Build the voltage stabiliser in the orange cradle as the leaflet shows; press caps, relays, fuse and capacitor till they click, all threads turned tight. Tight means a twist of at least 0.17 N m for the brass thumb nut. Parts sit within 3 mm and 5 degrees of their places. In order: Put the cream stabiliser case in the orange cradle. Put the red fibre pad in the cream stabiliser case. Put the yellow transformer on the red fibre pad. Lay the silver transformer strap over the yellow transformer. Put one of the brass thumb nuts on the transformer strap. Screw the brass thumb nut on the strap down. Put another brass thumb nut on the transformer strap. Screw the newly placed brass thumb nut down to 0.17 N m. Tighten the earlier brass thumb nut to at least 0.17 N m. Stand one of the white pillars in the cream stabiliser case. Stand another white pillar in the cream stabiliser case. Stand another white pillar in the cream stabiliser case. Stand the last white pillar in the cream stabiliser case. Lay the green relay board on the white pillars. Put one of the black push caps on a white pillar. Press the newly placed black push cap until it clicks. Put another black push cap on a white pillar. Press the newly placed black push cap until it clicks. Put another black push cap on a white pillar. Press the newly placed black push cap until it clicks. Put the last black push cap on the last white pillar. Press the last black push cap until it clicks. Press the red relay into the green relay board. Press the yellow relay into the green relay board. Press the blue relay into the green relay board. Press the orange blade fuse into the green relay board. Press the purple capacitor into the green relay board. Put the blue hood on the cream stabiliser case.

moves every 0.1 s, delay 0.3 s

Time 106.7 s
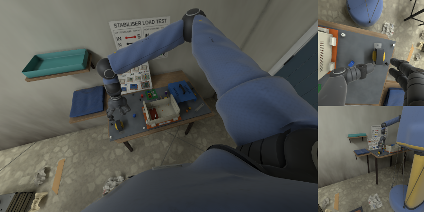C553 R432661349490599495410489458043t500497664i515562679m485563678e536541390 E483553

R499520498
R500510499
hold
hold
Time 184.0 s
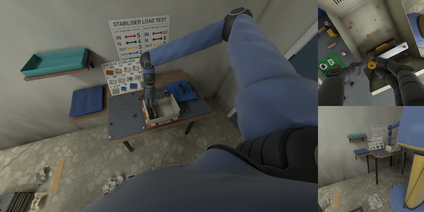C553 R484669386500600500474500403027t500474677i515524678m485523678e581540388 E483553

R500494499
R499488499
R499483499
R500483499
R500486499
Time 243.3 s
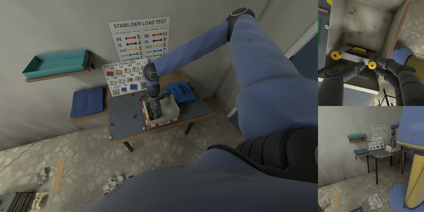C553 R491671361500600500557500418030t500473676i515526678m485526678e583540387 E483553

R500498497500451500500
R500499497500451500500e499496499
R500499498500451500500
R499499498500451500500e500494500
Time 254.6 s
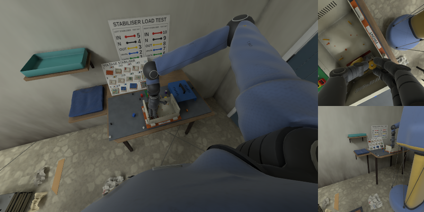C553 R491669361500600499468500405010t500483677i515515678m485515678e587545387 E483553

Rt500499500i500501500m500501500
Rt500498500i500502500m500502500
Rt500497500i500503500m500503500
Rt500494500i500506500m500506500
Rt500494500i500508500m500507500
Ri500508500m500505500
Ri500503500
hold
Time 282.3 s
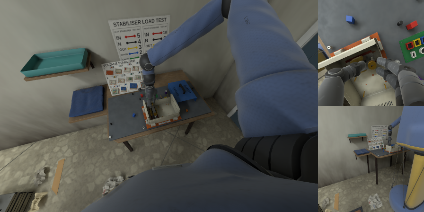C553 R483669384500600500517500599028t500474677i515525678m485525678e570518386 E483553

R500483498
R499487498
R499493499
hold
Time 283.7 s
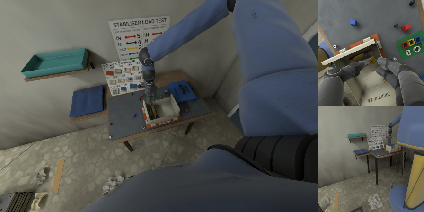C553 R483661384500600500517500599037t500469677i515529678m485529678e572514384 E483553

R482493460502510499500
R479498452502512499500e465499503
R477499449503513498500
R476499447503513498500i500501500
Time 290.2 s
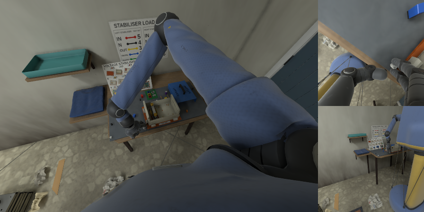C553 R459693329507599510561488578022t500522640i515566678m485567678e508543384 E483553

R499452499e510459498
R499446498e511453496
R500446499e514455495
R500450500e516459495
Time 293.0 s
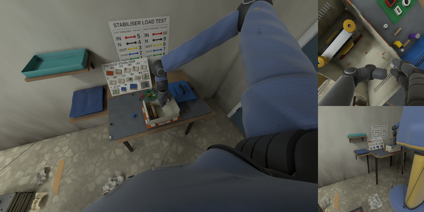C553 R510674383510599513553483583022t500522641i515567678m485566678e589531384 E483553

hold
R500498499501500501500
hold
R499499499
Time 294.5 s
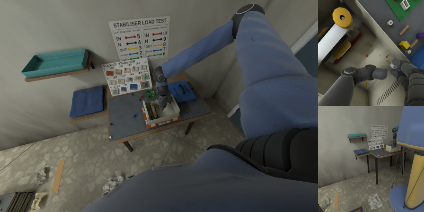C553 R510683383509599514554483583022t500522641i515567678m485566678e589537385 E483553

R500500499500500500500
R499501499
R499503499
R499503499
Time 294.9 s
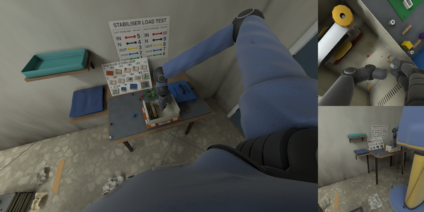C553 R510684382509599513554484583022t500522641i515567678m485566678e592541385 E483553

R500503499
R500504499
R499504499
R499504499
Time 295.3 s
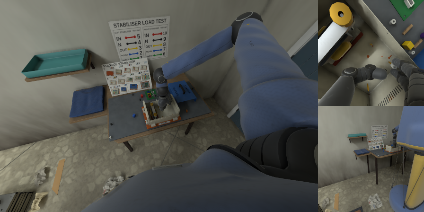C553 R510686383509599513554484583022t500522641i515567678m485566678e592543385 E483553

R499504499
R499504498
R499504498
R499498499
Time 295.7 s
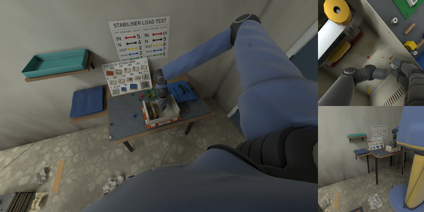C553 R510688383509599513554484583022t500522641i515567678m485567678e591545385 E483553

hold
hold
hold
hold
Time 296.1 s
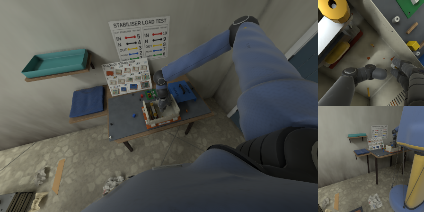C553 R510689383509599513554484583023t500522641i515568678m485567678e591546386 E483553

hold
hold
R499500498
R499502498
R499504499
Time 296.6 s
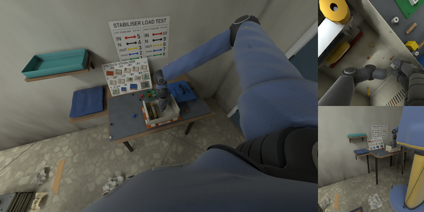C553 R510689383509599513554484583023t500522641i515568678m485567678e591545385 E483553

R499504499
R499503499
R499503499
hold
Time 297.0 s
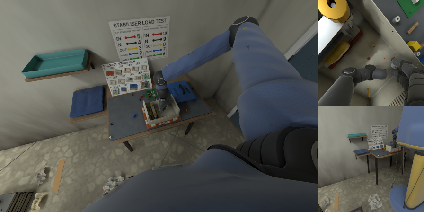C553 R510690383509599513554484583023t500522641i515568678m485567678e591546386 E483553

hold
hold
hold
hold
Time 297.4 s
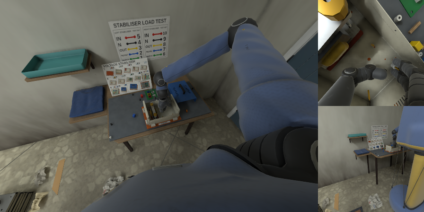C553 R510692383509599513554484583023t500522641i515568678m485567678e590548386 E483553

hold
R496499494
R494497490
R494488490
R496477494
R499465497t500500498
R500458498t500499497e506472496
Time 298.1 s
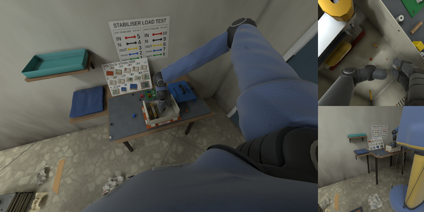C553 R509692381509599513554484583023t500522641i515568677m485568678e589548386 E483553

R500471499500500499500e505480497
R499489499
R499500499
Rt500500501
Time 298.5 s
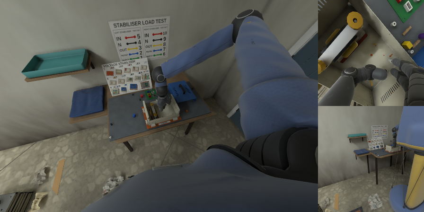C553 R509679380508599514554484583023t500522639i515568678m485567678e591539385 E483553

hold
R499498498t500501502
R499490499t500501502
R497480501500501500500t500500502
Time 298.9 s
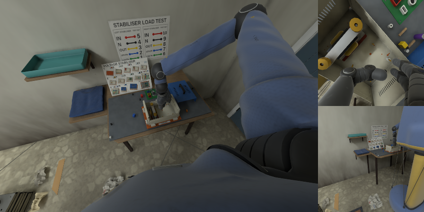C553 R508676380509599514553484583023t500521639i515568678m485567678e591537385 E483553

R493476505500505500500t500500501
R488478510500508500500t500500498
R479485518499513500500t500500497
R471491526499518500500
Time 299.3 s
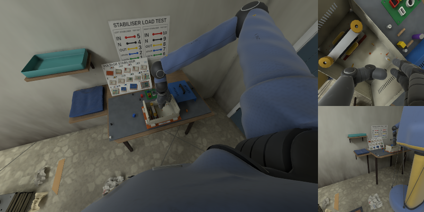C553 R508672380509599514554484583023t500522641i515568678m485567678e591534384 E483553

R466497531499522501500e469501507
R464499533500523501500e468503507
R465502532500522501500t500500501
R466508530500521501500
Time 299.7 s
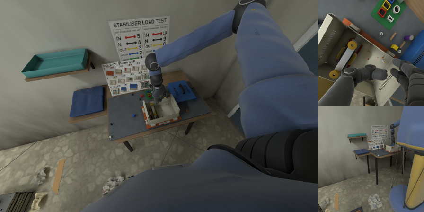C553 R500666388511599511569485571023t500522639i515568678m485567678e584531386 E483553

R472519525501518501500t500500502
R478528520501514501500t500500502
R485534513501510501500t500500502
R491535507501506501500t500500501
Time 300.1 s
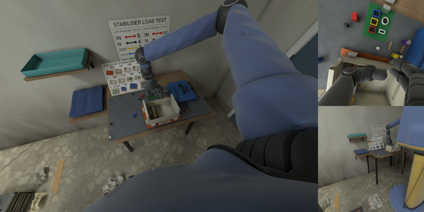C553 R486667402512599505588487545023t500522639i515568678m485567678e570534389 E483553

R496530502t500500498
R499521499
R500511498t500500498
hold
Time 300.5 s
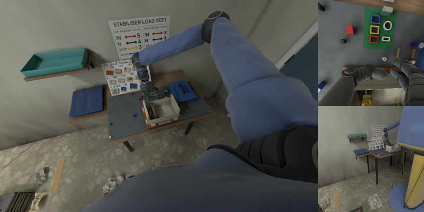C553 R479680408512599503595487530023t500522642i515568678m485567678e561545390 E483553

hold
hold
Rt500500501
Rt500500502
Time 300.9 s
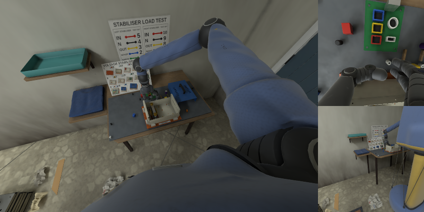C553 R479687408512599503595487530023t500522639i515568678m485567678e560549391 E483553

Rt500500502
Rt500500502
Rt500500501
Rt500500498
R499499499
R497503499t500499497
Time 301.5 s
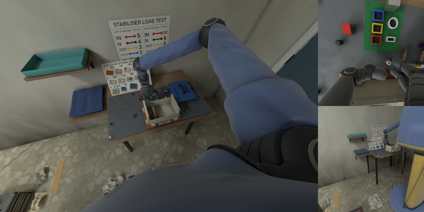C553 R479687409512599504595488530023t500522641i515568678m485567678e561549391 E483553

R495507498
R495508498t500499500
R497507498t500500501
R499507498
R499507498t500501502e498505499
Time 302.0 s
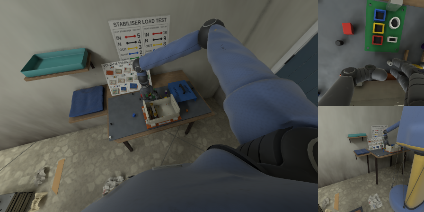C553 R478689408512599503595488530023t500521638i515568678m485567678e559550391 E483553

R499507499e498504500
R499507499t500500502
R500506499500501501500
Rt500500498
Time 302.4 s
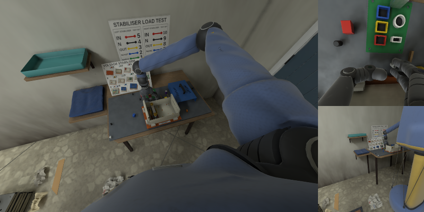C553 R477693408512599503595487530023t500522640i515568677m485567678e558553391 E483553

hold
R500501499
R500500499
R500496499
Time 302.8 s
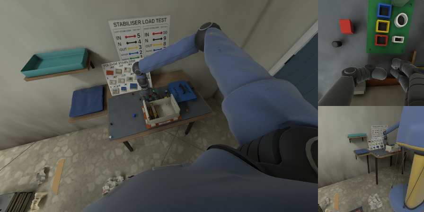C553 R477694408512599504595487529024t500522641i515568677m485568678e557553391 E483553

R500493499
R500493499t500500501
Rt500500502i500501500
hold
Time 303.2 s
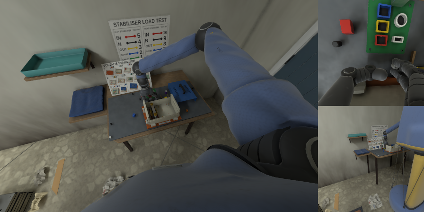C553 R477693408512599504595488529023t500522639i515568678m485567678e557553391 E483553

Rt500500502
R499497499t500500501
R500488499
R500476499
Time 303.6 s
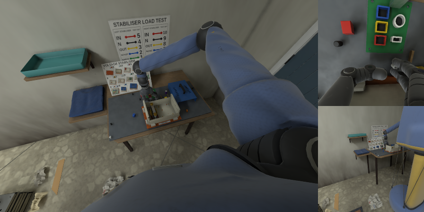C553 R477692408511599503595488529023t500522641i515568678m485567678e558552391 E483553

R500460498
R500448498
R501444497500501499500
R504446495500502499500e507465496
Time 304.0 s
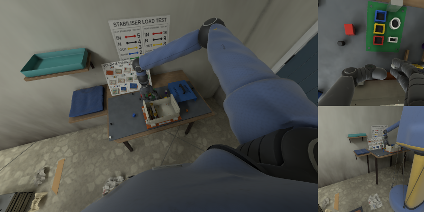C553 R477685408511599504595488529023t500522642i515568678m485567678e560549391 E483553

R510453490500506499500e507458494
R517462484500509498500e507453492
R525475477499514498500e512461491
R532484471499518498500e523480493
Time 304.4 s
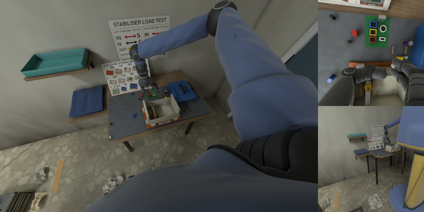C553 R478663407511599504596488527023t500522642i515568678m485567678e564535390 E483553

R538492466499520498500e533495494
R542497462499522498500
R541499462499523497500
R538499465499521497500
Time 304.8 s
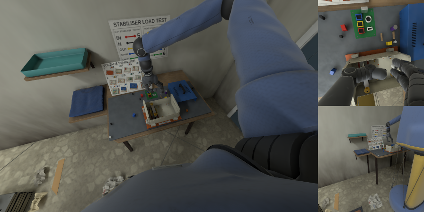C553 R490654397514599502599486506023t500522642i515568678m485567678e571519386 E483553

R530502471499517498500
R522507478499513498500
R514516486499508498500e509511500
R508525491499504499500
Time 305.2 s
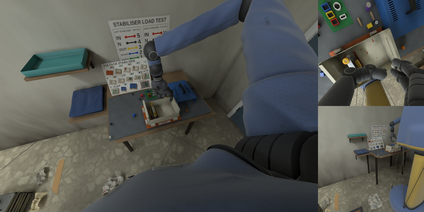C553 R506653382515599497596484475023t500522642i515568678m485567678e586520383 E483553

R503532495
R500535498
R500536499
R499534499e494523505
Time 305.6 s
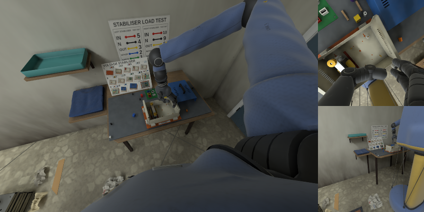C553 R512662377516598494592483466023t500522642i515568678m485567678e591525383 E483553

R499527498e494517504
R499519498
R499509499
R500502499
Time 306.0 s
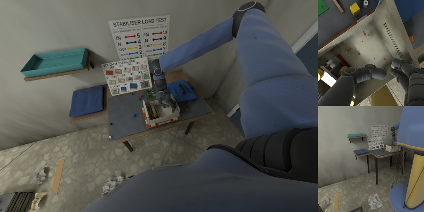C553 R512678377517598494592482466023t500522642i515568678m485567678e588536385 E483553

hold
hold
hold
hold
